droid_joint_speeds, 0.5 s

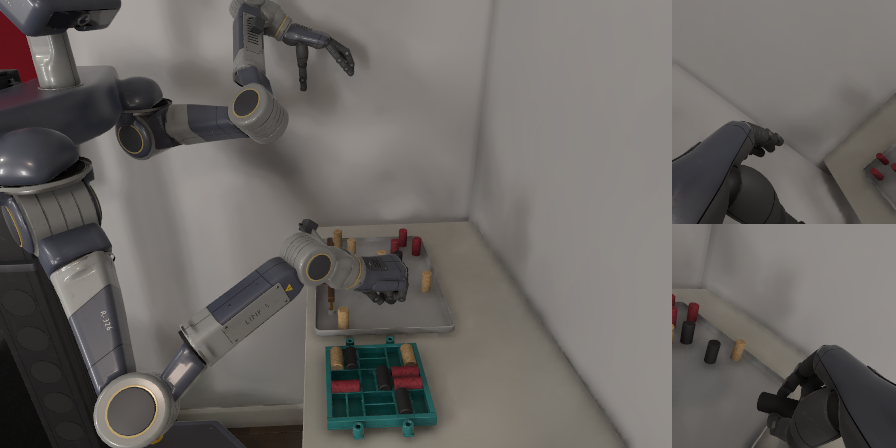R joints 47 47 -67 97 44 -55 20, 584 -110 957, 21 33 -92, 92 26 30, 8, tips 15 30 124, 16 63 125, 7 45 65, -10 41 58, -22 41 52. L joints -22 105 43 98 -54 -115 -64, 490 303 1288, 31 8 -95, -95 12 -30, 96, tips 15 12 123, 21 -106 124, 4 -106 125, -13 -107 122, -28 -104 102. Torso joints 577. Base. Camera 464 -827 1471, 3 89 -45, 100 -5 -2

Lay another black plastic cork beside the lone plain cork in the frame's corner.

[0.39, -0.21, 0.16, -0.29, 0.61, 0.02, -0.27, 1.00, 0.000, 0.000, 0.000, 0.000, 0.000, 0.000, 0.000, 0.000, 0.000, 0.000, 0.000, 0.000, 0.000, 0.000, 0.000, 0.00, 0.00, 0.00, 0.00, 0.00, 0.00, 0.00, 0.00, 0.000, 0.000, 0.000, 0.000, 0.000, 0.000, 0.000, 0.000, 0.000, 0.000, 0.000, 0.000, 0.000, 0.000, 0.000, 0.002, 0.000, 0.000, 0.000]
